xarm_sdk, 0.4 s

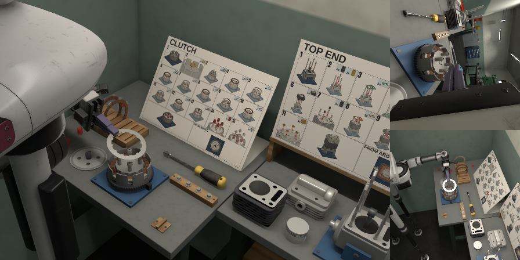R 567 58 936, -19 -94 -29, -5 -29 96, 1. Base. Camera -182 -522 1643, 74 33 -59, 45 -89 6
arm.set_servo_cartesian([566.8, 58.1, 935.9, 107.1, 0.2, -11.2])
arm.set_gripper_position(9)
base.move(0.0, 0.0, 0.0)

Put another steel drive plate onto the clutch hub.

arm.set_servo_cartesian([556.9, 45.3, 910.6, 99.9, 0.2, -11.2])
arm.set_gripper_position(1)
base.move(-0.1, 0.0, 0.0)
